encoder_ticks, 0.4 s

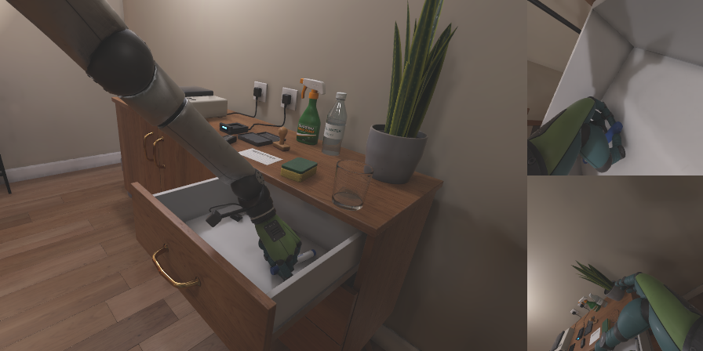R joints -3 22 0 136 48 -49 74, 464 -117 517, 30 95 -11, 95 -31 -7, 96, tips 15 -12 123, 21 106 124, 4 106 125, -13 107 122, -28 104 102. L joints 46 26 -94 37 138 -36 -130, 545 230 0, 31 5 -95, 9 99 8, 6, tips 18 -31 106, 18 -61 108, 6 -43 68, -10 -40 61, -21 -40 55. Camera 136 -126 475, 62 67 -40, 75 -65 9
2010,2295,2047,3601,2598,1494,2894,96,15,-12,123,21,106,124,4,106,125,-13,107,122,-28,104,102,2569,2347,984,2468,3618,1638,565,6,18,-31,106,18,-61,108,6,-43,68,-10,-40,61,-21,-40,55

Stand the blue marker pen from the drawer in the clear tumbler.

2010,2295,2047,3601,2597,1494,2894,96,15,-12,123,21,106,124,4,106,125,-13,107,122,-28,104,102,2601,2408,949,2590,3582,1678,643,0,18,-36,103,20,-52,104,6,-43,63,-10,-41,58,-21,-41,51
